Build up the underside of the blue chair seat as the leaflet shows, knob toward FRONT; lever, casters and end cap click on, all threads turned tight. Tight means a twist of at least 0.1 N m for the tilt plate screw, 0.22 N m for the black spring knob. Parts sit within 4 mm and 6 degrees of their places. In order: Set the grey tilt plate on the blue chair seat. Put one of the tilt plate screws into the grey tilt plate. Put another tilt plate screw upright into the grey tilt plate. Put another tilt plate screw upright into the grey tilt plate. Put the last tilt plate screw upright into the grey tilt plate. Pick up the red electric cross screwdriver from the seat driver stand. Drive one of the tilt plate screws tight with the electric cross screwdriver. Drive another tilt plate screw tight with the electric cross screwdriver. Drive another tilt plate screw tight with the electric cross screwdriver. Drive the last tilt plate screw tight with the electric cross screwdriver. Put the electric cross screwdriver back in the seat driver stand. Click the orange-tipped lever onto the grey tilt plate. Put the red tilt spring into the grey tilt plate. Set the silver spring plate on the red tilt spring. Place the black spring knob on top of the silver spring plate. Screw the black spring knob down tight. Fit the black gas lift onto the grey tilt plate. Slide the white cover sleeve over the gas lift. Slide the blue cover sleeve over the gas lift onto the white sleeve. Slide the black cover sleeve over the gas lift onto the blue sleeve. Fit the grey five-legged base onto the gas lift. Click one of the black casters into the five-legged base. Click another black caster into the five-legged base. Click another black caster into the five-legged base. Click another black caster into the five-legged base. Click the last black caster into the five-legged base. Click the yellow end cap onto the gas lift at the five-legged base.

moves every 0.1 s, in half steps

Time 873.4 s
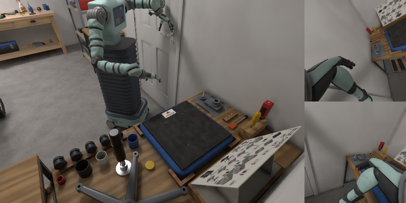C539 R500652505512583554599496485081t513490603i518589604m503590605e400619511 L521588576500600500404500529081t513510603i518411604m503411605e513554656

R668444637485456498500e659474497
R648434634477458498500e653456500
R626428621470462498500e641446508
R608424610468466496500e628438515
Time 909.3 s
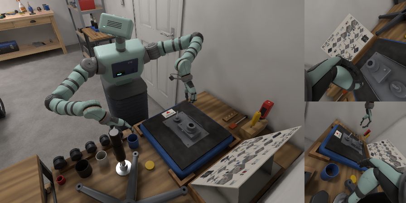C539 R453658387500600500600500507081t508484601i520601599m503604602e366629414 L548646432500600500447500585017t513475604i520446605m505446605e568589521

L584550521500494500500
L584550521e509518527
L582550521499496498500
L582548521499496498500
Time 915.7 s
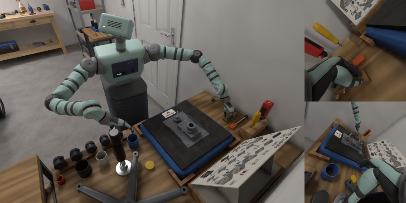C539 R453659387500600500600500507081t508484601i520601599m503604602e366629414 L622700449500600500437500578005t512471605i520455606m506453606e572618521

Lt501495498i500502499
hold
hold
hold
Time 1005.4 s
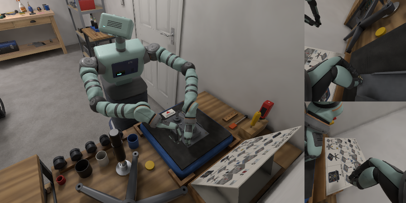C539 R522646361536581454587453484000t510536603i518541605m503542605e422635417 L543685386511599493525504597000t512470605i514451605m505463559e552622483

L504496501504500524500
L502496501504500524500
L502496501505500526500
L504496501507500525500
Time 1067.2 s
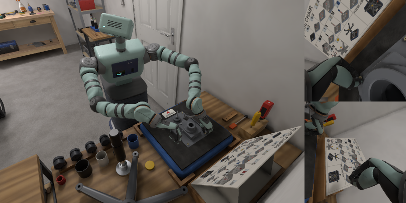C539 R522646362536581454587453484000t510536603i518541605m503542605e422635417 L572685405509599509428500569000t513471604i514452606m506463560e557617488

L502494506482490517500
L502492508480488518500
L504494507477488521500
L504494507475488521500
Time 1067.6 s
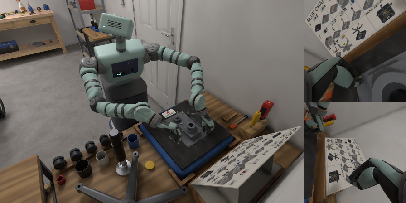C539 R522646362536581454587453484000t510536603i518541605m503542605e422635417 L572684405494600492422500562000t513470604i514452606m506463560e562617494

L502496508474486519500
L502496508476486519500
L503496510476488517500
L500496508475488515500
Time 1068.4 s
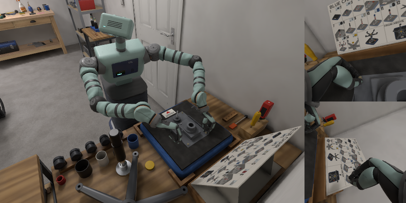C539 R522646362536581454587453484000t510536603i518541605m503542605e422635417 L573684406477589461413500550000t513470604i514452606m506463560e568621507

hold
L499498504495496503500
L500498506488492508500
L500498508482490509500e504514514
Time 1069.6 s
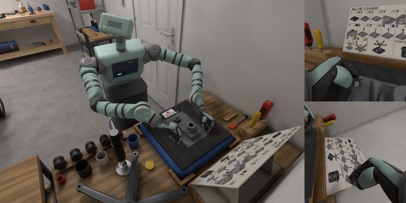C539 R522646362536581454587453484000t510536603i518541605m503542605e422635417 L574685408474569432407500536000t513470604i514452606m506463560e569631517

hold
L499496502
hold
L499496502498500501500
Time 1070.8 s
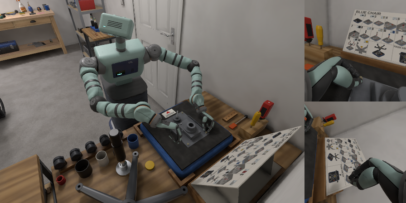C539 R522646362536581454587453484000t510536603i518541605m503542605e422635417 L574685408471559425407500536000t513469604i514453605m506463560e569637520

hold
hold
hold
Le495510497
L497496503
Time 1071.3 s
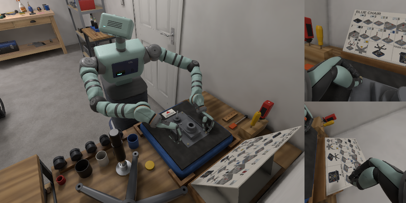C539 R522646362536581454587453484000t510536603i518541605m503542605e422635417 L574685408471559425407500536000t513469604i514453605m506463560e569637521

Le496512499
hold
Lt501499500m500500499
hold
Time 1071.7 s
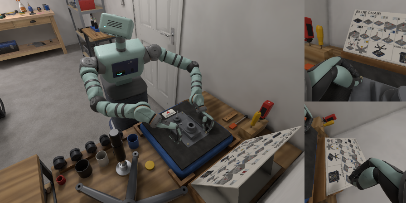C539 R522646362536581454587453484000t510536603i518541605m503542605e422635417 L574685409471559425407500536000t513468604i514453605m506463559e568639521

hold
Lt500499500i500501500
Lt499500500i500499500m500500501
Lt500501500
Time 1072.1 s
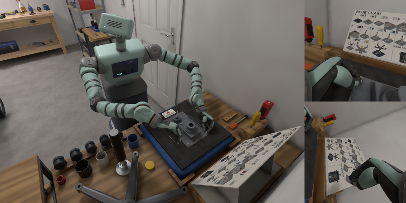C539 R522646362536581454587453484000t510536603i518541605m503542605e422635417 L574685409471559425407500536000t513469604i514453606m506463559e568639521

Lt500502500i500498500
Lt501503500i500498500
Lt500503500i499497500
Lt500503500i500497500
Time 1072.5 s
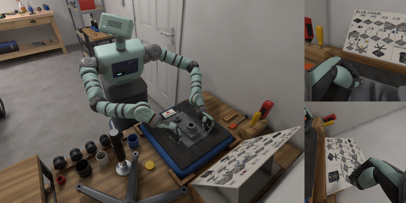C539 R522646362536581454587453484000t510536603i518541605m503542605e422635417 L574685409471559425407500536002t513471604i514450605m506463560e568639521

Li500496500m500500501
Lt500502500i500497500
Lt500502500i499498500m500500502
hold
hold
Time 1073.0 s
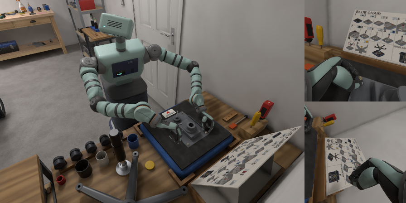C539 R522646362536581454587453484000t510536603i518541605m503542605e422635417 L574685409471559425407500536007t513475604i513446605m506463562e568639521

hold
R472498512502498501500 L498488501
R446502523505498503500 L496480501
R425506531505498503500 L494468502
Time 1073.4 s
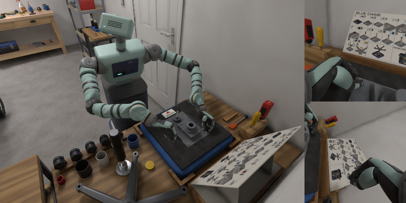C539 R515647365535583456588455484000t510536603i518541605m503542605e416638415 L574683409471559425407500536008t513475604i513446605m506463562e569637521

R412508534507496504500 L495456497
R407508538508494506500 L488438487498502501500
R404510536510492508500 L475426476498506499500
R404510534511492510500 L452430476498508499500
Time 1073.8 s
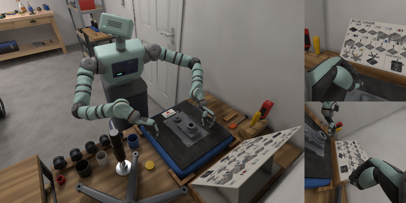C539 R495649372533587462590459486000t510536603i518541605m503542605e396643414 L570669405469559425408501539008t513475604i513446605m506463562e570631520

R405510532511492510500 L430442478496508499500
R404510530513492509500 L417450477
R403512526513490511500 L414454473e486498454
R402512520512490513500 L425446466502496501500
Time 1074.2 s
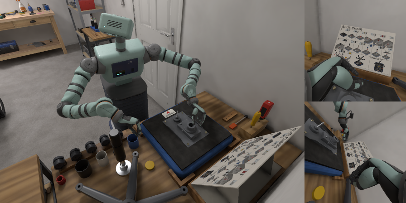C539 R474652378528592471594467489000t510536603i518541605m503542605e376641415 L553658398468558425409501540008t513475604i513446605m506463562e568630513

R401512516514490513500 L436438463504492501500
R402512512514488513500 L449450472504494501500
R403512508514488515500 L463468485502496501500
R402512506512488515500 L481484497
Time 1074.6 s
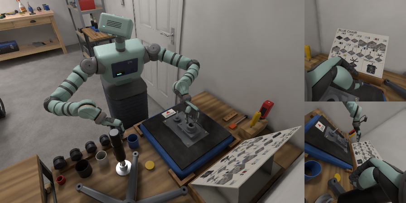C539 R452656380521596482597478494000t510536603i518541605m503542605e359636419 L543650393470560425407500537008t513475604i513446605m506463562e565628502

R402514504512486515500
R403516501512486515500
R404516497513486517500 L501498502
R403518495513486519500
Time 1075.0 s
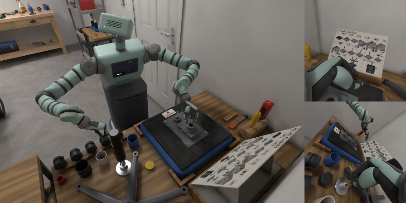C539 R433659380512599491599488502000t510536603i518541605m503542605e347630425 L542650393470559425407499537008t513475604i513446605m506463562e564628502

R408518496513484519500
R429516498510486516500
R454510500508492512500
R478504502504496507500
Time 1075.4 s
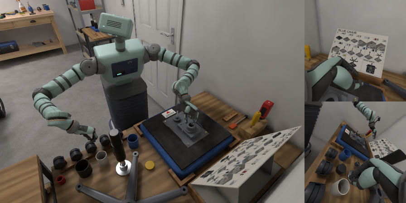C539 R416664379501600500599499511000t510536603i518541605m503542605e344626427 L542650393470559425407499537008t513475604i513446605m506463562e564628502

hold
hold
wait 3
L503498503
R501496504
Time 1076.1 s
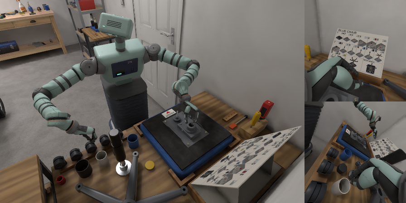C539 R416664379500600500599500511000t510536603i518541605m503542605e344626427 L543650393470559425407499537008t513475604i513446605m506463562e564628502

hold
hold
hold
R501490502 L496488501e488530495
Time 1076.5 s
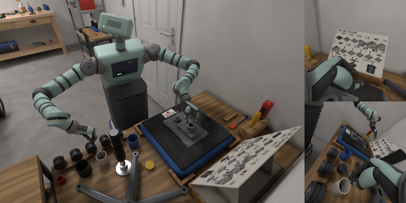C539 R416664379500600500599500511000t510536603i518541605m503542605e344626427 L543650393470559425407499537008t513475604i513446605m506463562e564628502

R501476502498500501500e508494500 L494472502498500499500e462584496
R499468504e509488502 L497468503e428614495
R499476504e511488501 L501478504e401614487
R501496502 L503498503500498500500e395602481
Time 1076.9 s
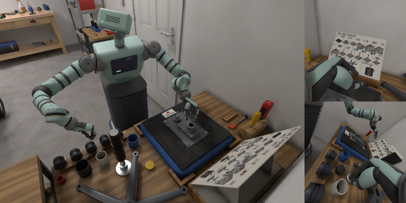C539 R416658379500600499599500511000t510536603i518541605m503542605e344623428 L542644393470559425407500537008t513475604i513446605m506463562e551648501

L502510501502498499500e434560485
L502508499e475522492
hold
R501494504500500500500
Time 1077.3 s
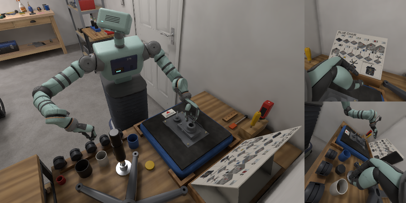C539 R416660379500600500599500511000t510536603i518541605m503542605e345624427 L543646393471560425407500536008t513475604i513446605m506463562e542656499

R499494504 B500501500
B503509499
B507522496
B510535494
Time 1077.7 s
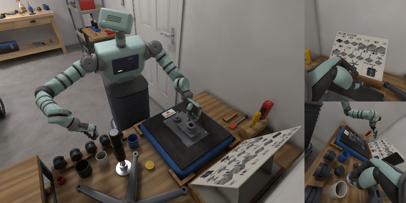C539 R419660380501600500599499511000t510536603i518541605m503542605e349623428 L545645393471560425407501536008t513475604i513446605m506463562e547656499

B513546493
B515553492
B516554492
B515551492
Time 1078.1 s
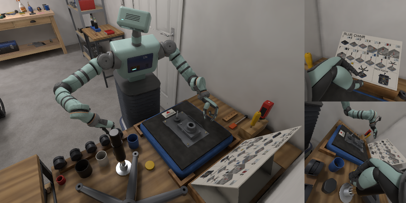C539 R440659384500600500600500508000t510536603i518541605m503542605e369623434 L567646395469560426408500539008t513475604i513446605m506463562e569656501

B513545493
B510535495
B506522497
hold
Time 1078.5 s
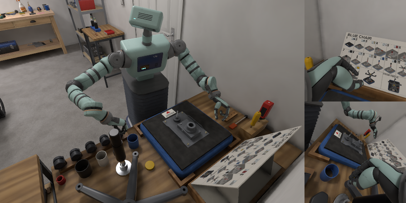C539 R455659387500600500600500507000t510536603i518541605m503542605e383623439 L582646395467559427408499540008t513475604i513446605m506463562e584656501

hold
hold
hold
hold
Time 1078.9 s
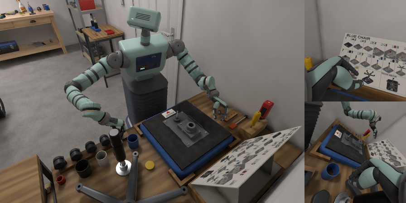C539 R452659387500600500600500507000t510536603i518541605m503542605e384623439 L579646395468560427408500540008t513475604i513446605m506463562e584656501

hold
hold
hold
hold
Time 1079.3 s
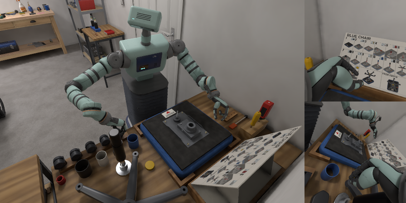C539 R453659387500600500600500507000t510536603i518541605m503542605e384623439 L580646395468560427408500540008t513475604i513446605m506463562e584656501

hold
hold
Lt500505501i500494501m499500505
Lt500516502i501482502m499497519
Lt500527501i503472500m497479537
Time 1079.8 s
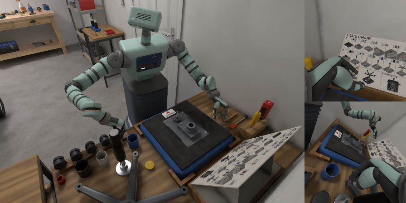C539 R453659387500600500600500507000t510536603i518541605m503542605e384623439 L580646395468560427408500540024t513485606i513434607m505463575e584656501

Lt500529498i504472498m498457537
Lt500521497i504482497m498451522
Lm501471505
Lm501485499
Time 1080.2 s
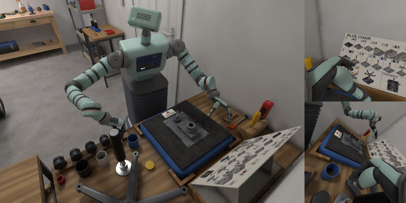C539 R453659387500600500600500507000t510536603i518541605m503542605e384623439 L580646395468560427408500540081t513510604i517411604m503415606e584656501

hold
hold
L501496502e468520490
Le438536484
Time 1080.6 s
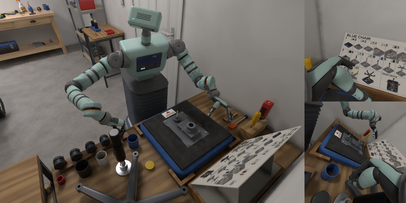C539 R453659387500600500600500507000t510536603i518541605m503542605e384623439 L580645395467560427409500540081t513510603i518411604m503411605e582658500

L499496502e426536481
Le424528479
Le426520481
Le453510488
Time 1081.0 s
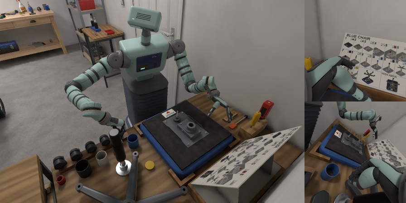C539 R453659387500600500600500507000t510536603i518541605m503542605e384623439 L580645395467560427409500541081t513510603i518411604m503411605e565665496

hold
hold
hold
hold
L526496512505504495500t500493501i500503501m500504500e530490504
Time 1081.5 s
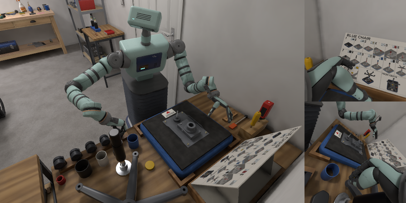C539 R453659387500600500600500507000t510536603i518541605m503542605e384623439 L580646395468560427408500540081t513510603i518411604m503411605e563665496

L551496521512508491500t500491501i500509501m500509500e550484509
L575496532519512487500t500492501i500510501m500505500
L588496536522514482500t500495500i500505500m500505500
L593494537522514482500i500499500m500501500
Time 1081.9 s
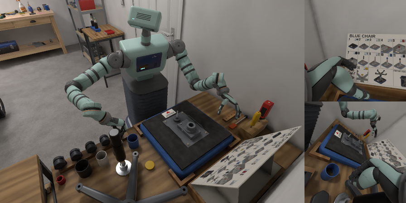C539 R453659387500600500600500507000t510536603i518541605m503542605e384623439 L595646401469572438412503548070t513501605i517421605m503418605e576661498

L593494537524514481500t500497500i500500501m500502500
L593496537524514481500t500499500i501500500
L593496537524514481500t500501500i500502500m500503500
L593496537524514481500t500501500m500502500
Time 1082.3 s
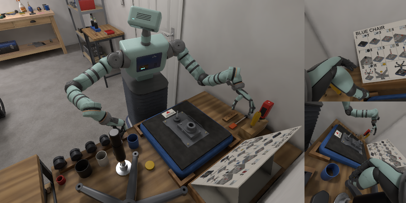C539 R453659387500600500600500507000t510536603i518541605m503542605e384623439 L616646410474586456419506559067t513499604i518421606m503420605e588652501

L591496538522514482500
L591496538521514480500
L591496538523514479500
L591496538524514481500
